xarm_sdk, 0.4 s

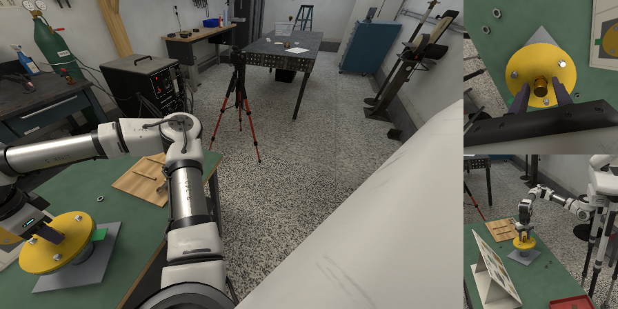R 641 206 141, -1 0 -100, 86 51 -1, 45. Base. Camera 237 -49 574, 59 -43 -68, -59 -81 0
arm.set_servo_cartesian([640.9, 206.3, 141.1, -179.6, 0.0, 121.0])
arm.set_gripper_position(344)
base.move(0.0, 0.0, 0.0)

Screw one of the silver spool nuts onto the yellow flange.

arm.set_servo_cartesian([638.1, 207.3, 178.3, -179.7, 0.0, 122.0])
arm.set_gripper_position(259)
base.move(-0.2, 0.1, 0.0)
